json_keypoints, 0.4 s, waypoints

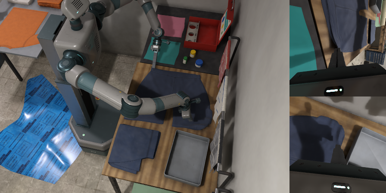R 795 -195 896, 30 5 -95, 17 -99 0, 0. L 462 237 833, 0 -71 -71, 0 -71 71, 2. Base. Camera 720 -1050 2436, -14 53 -84, 97 22 -2
{"right": {"points": [758.4, -201.3, 1010.1, 792.9, -185.3, 895.8, 796.4, -205.0, 895.8]}, "left": {"points": [461.2, 321.5, 917.9, 461.5, 229.0, 840.6, 461.5, 244.6, 825.1]}, "base": [0.0, 0.0, 0.000]}

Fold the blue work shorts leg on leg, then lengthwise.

{"right": {"points": [758.7, -201.5, 1009.8, 793.2, -185.2, 895.5, 796.7, -205.3, 895.5]}, "left": {"points": [427.4, 322.6, 917.8, 427.4, 230.7, 840.0, 427.4, 244.8, 825.9]}, "base": [27.3, 0.0, 0.000]}
